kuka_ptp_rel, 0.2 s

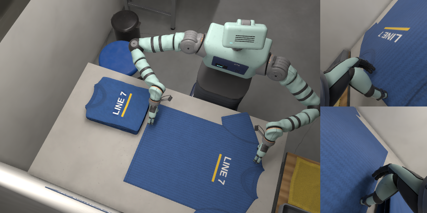R joints 29 78 -30 127 63 -76 81, 466 -308 27, 0 0 -100, 100 -1 0, 59, tips 13 3 105, 18 75 105, 3 75 105. L joints 22 67 -18 127 65 -87 75, 467 301 26, 0 0 -100, -100 0 0, 60, tips 13 -3 105, 18 -75 105, 4 -76 105. Torso joints 187. Base. Camera 975 -47 1546, -36 -15 -92, -36 93 -2

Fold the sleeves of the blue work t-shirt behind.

R: PTP_REL {A1 0.06, A2 -0.29, A3 -0.15, A4 -0.30, A5 -0.20, A6 0.06, A7 -0.17}
R: GRIP(59.5)
L: PTP_REL {A1 -0.23, A2 -0.19, A3 -0.10, A4 -0.31, A5 -0.46, A6 0.44, A7 -0.36}
L: GRIP(59.8)
